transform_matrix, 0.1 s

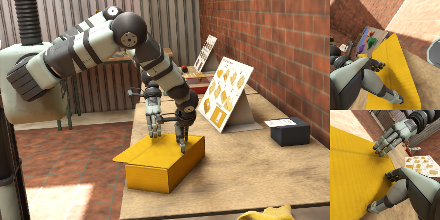R 488 -80 89, 0 3 -100, 7 100 3, 81, tips 13 -8 103, 18 89 104, 3 90 105, -11 90 102. L 411 34 113, 4 -2 -100, 14 99 -1, 81, tips 13 11 103, 18 -88 105, 3 -90 106, -11 -90 103. Base. Camera 261 -1328 537, 14 96 -25, 98 -16 -7
right matrix: -0.997 0.073 -0.004 0.488 0.073 0.997 0.033 -0.080 0.006 0.033 -0.999 0.089; gripper: 0.081; thumb: 0.013 -0.008 0.103; index: 0.018 0.089 0.104; middle: 0.003 0.090 0.105; ring: -0.011 0.090 0.102
left matrix: -0.989 0.141 0.038 0.411 0.140 0.990 -0.019 0.034 -0.040 -0.013 -0.999 0.113; gripper: 0.081; thumb: 0.013 0.011 0.103; index: 0.018 -0.088 0.105; middle: 0.003 -0.090 0.106; ring: -0.011 -0.090 0.103
base: 0.000 0.000 0.000

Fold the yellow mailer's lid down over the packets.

right matrix: -0.997 0.074 -0.009 0.488 0.073 0.997 0.028 -0.080 0.011 0.028 -1.000 0.084; thumb: 0.014 -0.006 0.104; middle: 0.002 0.089 0.106; ring: -0.011 0.091 0.101
left matrix: -0.953 0.301 0.036 0.394 0.301 0.953 -0.022 0.020 -0.041 -0.010 -0.999 0.113; index: 0.018 -0.090 0.104; middle: 0.003 -0.089 0.105
